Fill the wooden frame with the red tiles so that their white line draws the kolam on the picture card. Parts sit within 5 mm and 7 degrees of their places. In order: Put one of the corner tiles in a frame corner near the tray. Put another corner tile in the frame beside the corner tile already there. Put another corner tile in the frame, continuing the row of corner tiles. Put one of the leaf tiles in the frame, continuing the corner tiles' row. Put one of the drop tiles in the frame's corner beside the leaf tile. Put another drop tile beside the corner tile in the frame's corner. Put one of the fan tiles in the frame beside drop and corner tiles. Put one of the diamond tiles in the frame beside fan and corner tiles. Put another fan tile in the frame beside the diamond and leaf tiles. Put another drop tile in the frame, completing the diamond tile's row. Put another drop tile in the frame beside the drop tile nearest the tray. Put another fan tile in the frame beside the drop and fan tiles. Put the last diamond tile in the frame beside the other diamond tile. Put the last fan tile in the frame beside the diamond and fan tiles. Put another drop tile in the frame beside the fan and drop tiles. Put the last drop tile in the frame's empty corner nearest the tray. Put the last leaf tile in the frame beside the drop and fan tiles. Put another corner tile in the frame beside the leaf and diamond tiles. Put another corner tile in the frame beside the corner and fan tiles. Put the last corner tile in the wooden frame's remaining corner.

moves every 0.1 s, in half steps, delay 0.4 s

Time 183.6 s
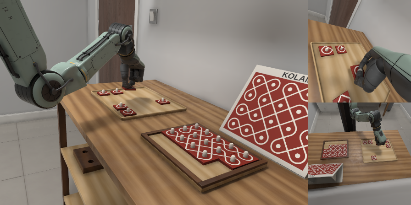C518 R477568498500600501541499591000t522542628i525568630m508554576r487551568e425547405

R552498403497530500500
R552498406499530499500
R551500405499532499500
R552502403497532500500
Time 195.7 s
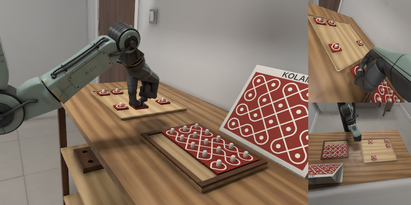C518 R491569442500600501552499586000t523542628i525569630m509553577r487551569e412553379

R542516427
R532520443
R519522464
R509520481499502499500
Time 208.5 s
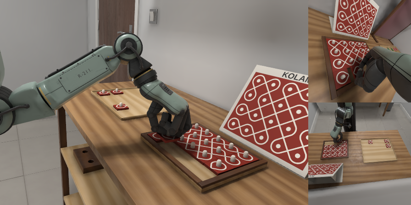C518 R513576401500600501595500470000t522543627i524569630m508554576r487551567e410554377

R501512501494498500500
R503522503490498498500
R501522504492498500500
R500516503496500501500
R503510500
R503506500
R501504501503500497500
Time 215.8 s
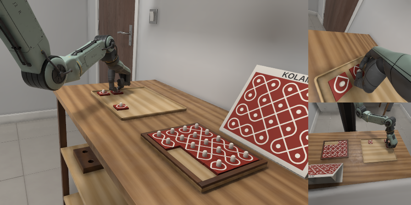C518 R459583532500600500549500587006t522539629i524574631m508552590r487548579e421540423

Rt500501500i500498500
Rt500505500i500495500
hold
Rt500504500i500495500
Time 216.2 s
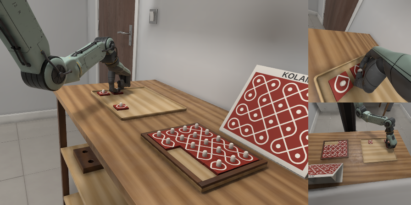C518 R459584531500600500549500587006t522539629i524574631m508552590r487548579e421540422

Rt500499500i500499500
Rt501501498i501498498m500500499r500500499
Rt501504497i501496497m500500496r500500497
Rt501505497i501495497r500500496
Ri500496498m500500496
Rt500505498i500495498m500500496r500500497
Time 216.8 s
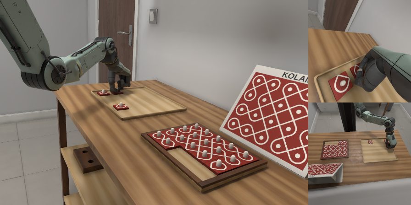C518 R459584531500600500549500587000t522542629i524570631m508552590r487548579e421541422

Rm500500496r500500497
Rm500500496r500500497
Rm500500496r500501497
R500498500
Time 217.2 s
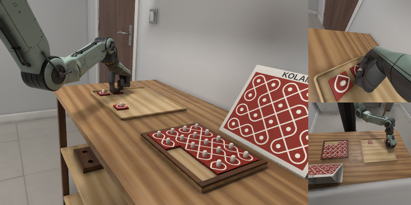C518 R459584531500600500549500587000t522542628i524569630m508553585r487549576e421541422

R500492500t501505498m500500497r500501497
R500482500
R502470493m500501498r500501497
R508462482
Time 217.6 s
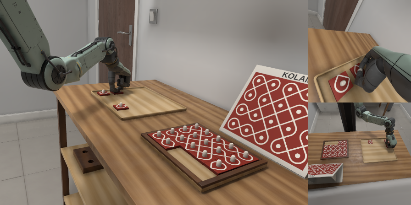C518 R459584531500600500549500587000t522542628i524569630m508553580r487549572e421541422

R517456463500498500500
R527454440
R533460421499498501500
R541468408
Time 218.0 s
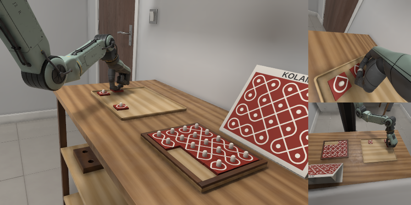C518 R459580531500600500549500587000t522542628i524569630m508553577r487550569e421540422

R544478400499498501500
R546486399
R546490399
R544494397
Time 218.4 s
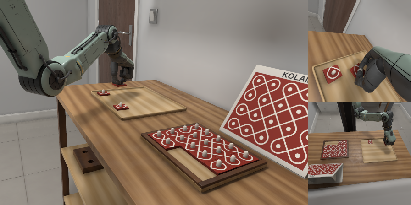C518 R464570519500600501548499588000t522542628i524569630m508554576r487551568e422544415

R546498396
R547498397
R546500399497500500500
R546502399
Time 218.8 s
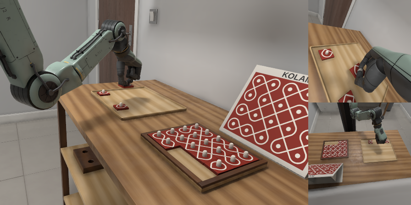C518 R474566497500600501547499588000t522542628i524569630m508554576r487551567e422548403

R544504397
R546504396
R546506396497502500500
R546506399
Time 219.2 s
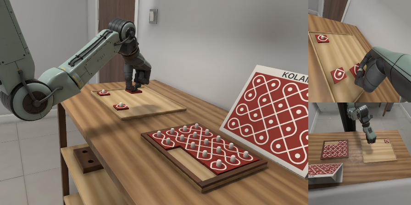C518 R484566474500600501547499588000t522542628i524569630m508554576r487551567e421551392

R544506397499502501500
R544506397499502501500
R544508397
R546508399497502500500
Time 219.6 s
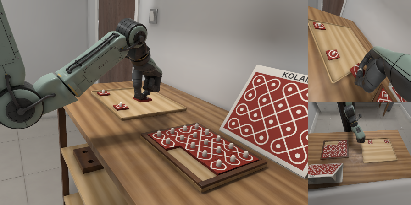C518 R494566452501600501547499588000t522542628i524569630m508554576r487551567e420552384

R547508397497504500500
R546508399
R544510397
R544512400497502500500
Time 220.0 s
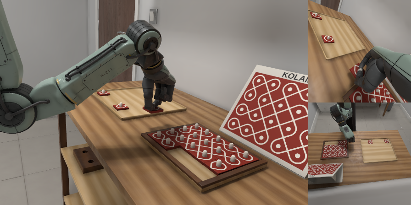C518 R503567429500600501548499588000t522542628i524569630m508554576r487551567e421552379

R536518415
R528520433
R518522457
R508520479499502499500
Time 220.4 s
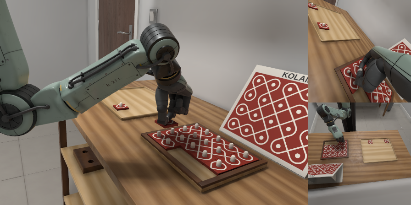C518 R513569407500600501549499587000t522542628i524569630m508554576r487551567e426551375

R503514492
R500508497
R500504500
hold
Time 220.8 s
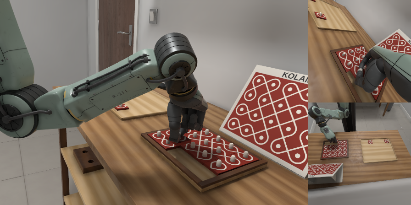C518 R520574392500600500550500586000t522542628i524569630m508554576r487551567e431550371

hold
hold
hold
R500510500501508501500
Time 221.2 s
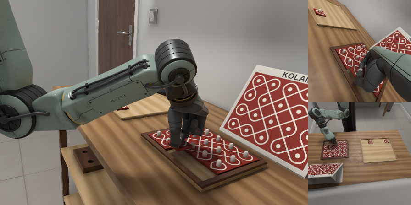C518 R520576391500600500551500586000t522542628i524569630m508554576r487551567e430551371

R500520500501514501500
R500522500499508501500
R500518500497502503500
R501510501
R503504503501500499500
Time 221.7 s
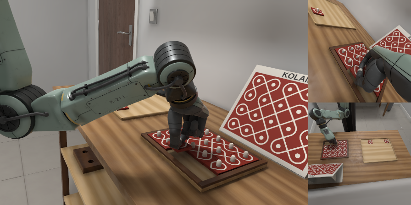C518 R520577391500600501554500584000t522542628i524569630m508554576r487551567e429551371

R501504501503500494500
R499506501505500493500
R497506503503500494500
R497506503
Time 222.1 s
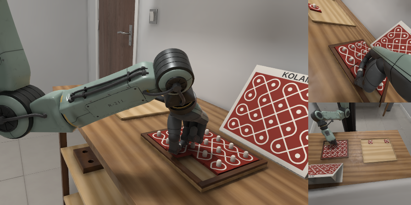C518 R520581391498600500556501583000t522542628i524569630m508554576r487551567e428551372

R499504501501500499500
R500502500t502505499i501495498m500500499r500501500
hold
hold
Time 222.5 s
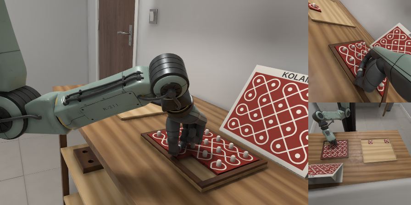C518 R520582391502600502556497583000t522542628i524569630m508554576r487551567e425552372

Rt501502499i501498499
Rt500500499i500500499m500500501r500499500
Rt500499500i500501500
hold
Rt500499500i500501500
Rt500498500
Rt500497500i499503500
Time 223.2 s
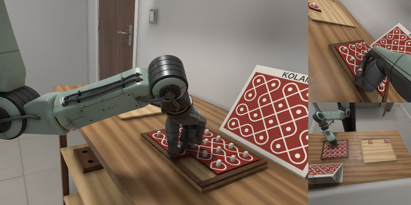C518 R520582392503600503556496583001t522542628i525570630m508554576r487551568e425552372

Rt500497500i499502500
Rt500499500
hold
R500496500
R500488500
R498478504i500501500m500499505r500499504
R495468510499500501500m500500507r500499506
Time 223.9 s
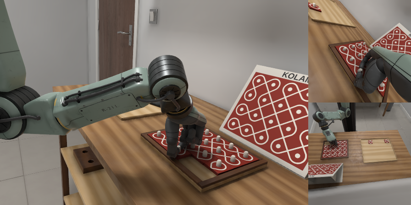C518 R520582392503600503556496583006t522538628i524573630m508554576r487551567e425552372

R485464525499498501500m500500507r500500508
R471466548499494501500m500500507r500499507
R459474570499492501500m500499506r500499506
R452482587499490501500
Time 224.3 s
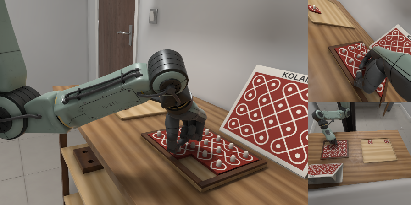C518 R520579392503600502556497583005t522539628i524573630m508553579r487550570e425552372

R448490594500488503500
R445494594500490503500
R446496592500490503500
R446498595501488501500
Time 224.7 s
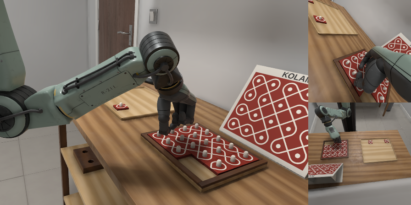C518 R513572404502600501552498585005t522539628i524574630m508552588r487549579e423552374

R446498595501490501500
R446500595501490501500
R448500594503490500500
R448500594503490500500
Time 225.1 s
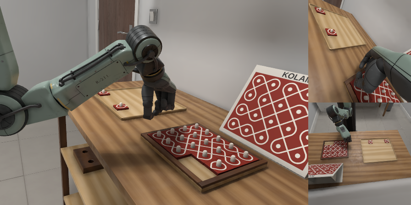C518 R501571425500600499545501589005t522539628i524574630m508552589r487549579e418553377

R445502594501488501500
R446500595503488500500
R446500595503490500500
R446500595503490500500
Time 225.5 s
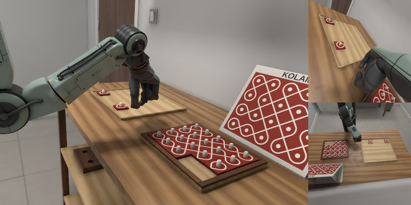C518 R489571446500600499538501592005t522539628i524574630m508552589r487549579e415553380

R448500594503490500500
R448500594501490501500
R446498595501490501500
R446500595503488500500
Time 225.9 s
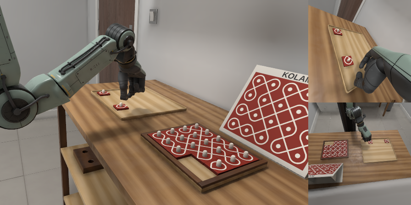C518 R477571467500600499531501595005t522539628i524574630m508552589r487549579e416553385

R446502595503488500500
R446502595503490500500
R448506594503490500500
R448510594501488501500
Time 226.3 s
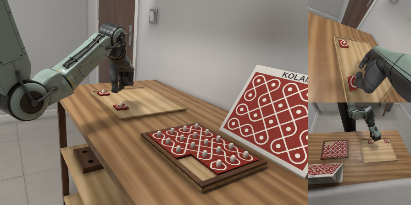C518 R465571487500600499523501597005t522539628i524574630m508552589r487549579e418551393

R452514587501490501500
R460518572503492500500
R472522550503494500500
R485522528
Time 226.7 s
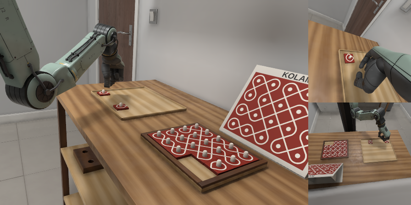C518 R453572508500600499515501599005t522539628i524574630m508552589r487549579e419548405

R494518514
R498512504
R501506501
hold
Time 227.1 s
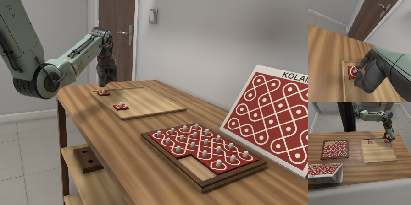C518 R445576522500600499509501600005t522539628i524574630m508552589r487549579e419544415

hold
hold
hold
hold
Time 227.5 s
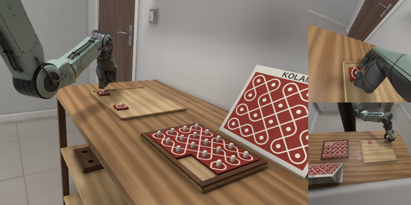C518 R444578523500600500509500600005t522539628i524574630m508552589r487549579e419544415

R500508497
R500518497
R500522500
R501520501
R500514500
R500508500
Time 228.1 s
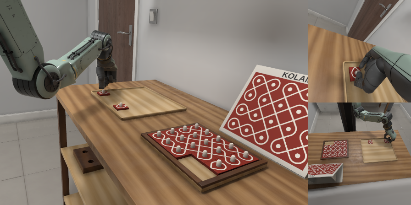C518 R444579523500600500509500600005t522539628i524574630m508552589r487549579e418545415

R500504500
hold
hold
Rt500501501i500499501
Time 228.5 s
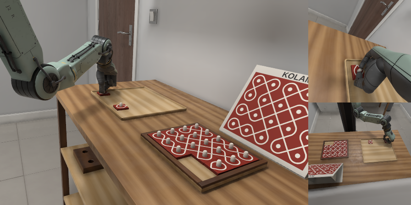C518 R444583523500600499509501600005t522539628i524574630m508552589r487549579e418545414

Rt500505501i500496501
Ri500495500
Rt500504500i500495500
Rt500499499i500499499
Rt501501498i501498498r500500499
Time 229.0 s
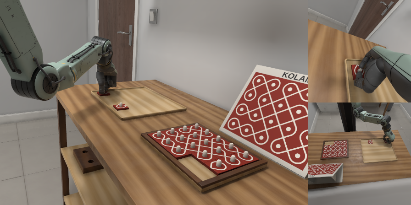C518 R444584523500600500509500600004t522539629i524573631m508552589r487549579e418545414

Rt501504497i501496497m500500497r500500496
Rt501506497i501495498m500500496
Rr500500496
Rm500500496r500500497
Rm500500496r500500497
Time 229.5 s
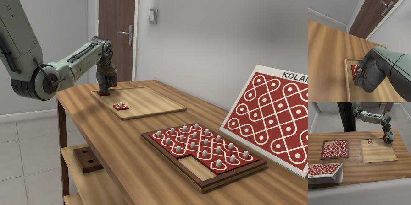C518 R444584523500600500509500600000t522541628i525569630m508552589r487549579e418545414

Rm500500496r500501497
Rm500500496r500501497
R500498500
R500492500i501495498m500500496r500501497
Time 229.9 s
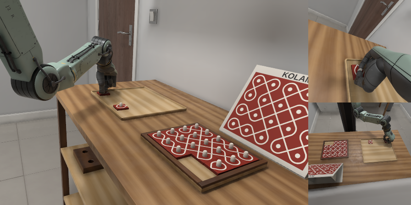C518 R444584523500600500509500600000t522542628i525569630m508552584r487549574e418545413

R501482499
R505470493500502500500
R509462483500506500500t500505499m500502499r500501499
R521458464500512500500
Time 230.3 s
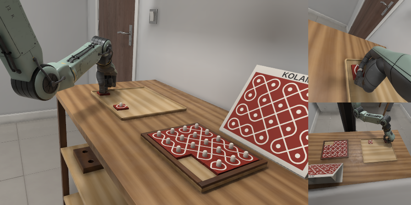C518 R444584523500600500509500600000t522542628i525569630m508552579r487550570e418545414

R532456443500520500500
R543462425500526500500
R551468413500530500500
R552478406497532500500
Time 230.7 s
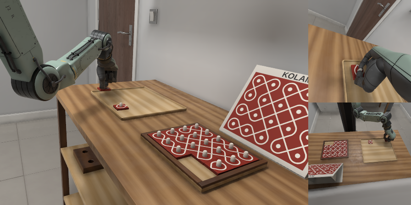C518 R446577520500600500513500599000t522543628i525569630m508554576r487551568e418545413

R552484403497532500500
R552490403497532500500
R554494402497532500500
R554496402497532500500
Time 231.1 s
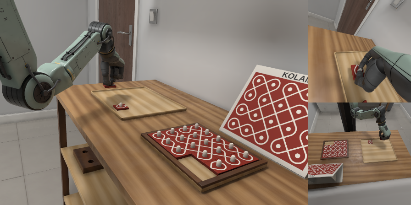C518 R456568503500600501532499595000t522543628i525569630m508554576r487551568e418549404

R554498402497530500500
R552500403497530500500
R554502402497530500500
R554504402497530500500
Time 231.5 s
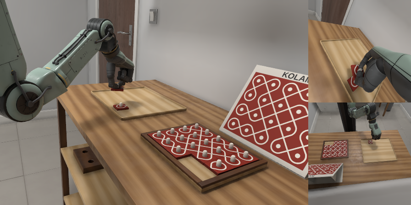C518 R467566482500600501554499584000t522543628i525569630m508554576r487551568e415552392

R554504402499530499500
R554504402499528499500
R554504402497528500500
R554504402497530500500
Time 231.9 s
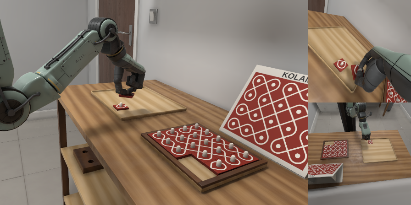C518 R479566461500600501572500570000t522543628i525569630m508554576r487551568e411553383

R555506403497530500500
R555506403497530500500
R554506402497530497500
R554508402497530497500
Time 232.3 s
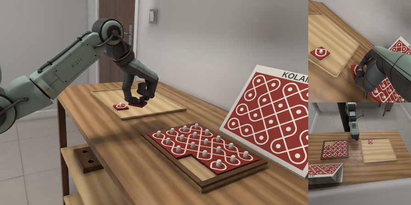C518 R491566439499600501585500553000t522543628i525569630m508554576r487551568e408554377

R555508403497528500500
R558508404497530500500
R558508404497530500500
R558510404499530499500
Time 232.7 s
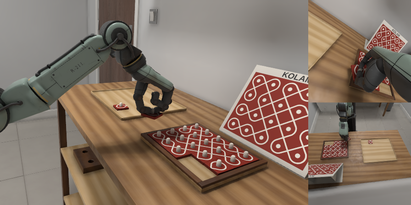C518 R502567418500600501595500532000t522543628i525569630m508554576r487551568e407554376

R555512406499530499500
R549516420497528500500t502505498
R540520437496522498500
R526522460497514497500
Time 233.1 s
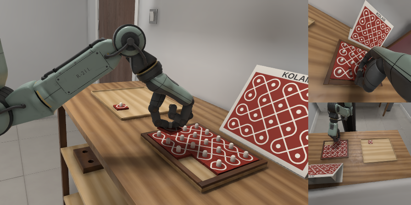C518 R515569397499600501599500511000t522543628i525569630m508554576r487551568e411554376

R514522479499508499500
R505516490
R503508497
hold
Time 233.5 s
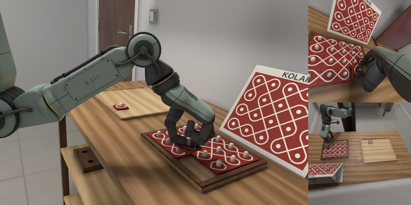C518 R524573381500600501600500493000t523543628i525569630m508554576r487551568e417553375

hold
hold
hold
hold
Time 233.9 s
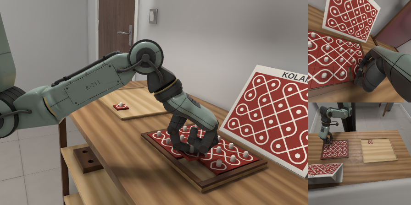C518 R526576379500600500600500491000t523543628i525569630m508554576r487551568e417553375

R500512500494498500500
R500522503492496500500
R500522503493498501500
R501516501
R503510500
R504506502
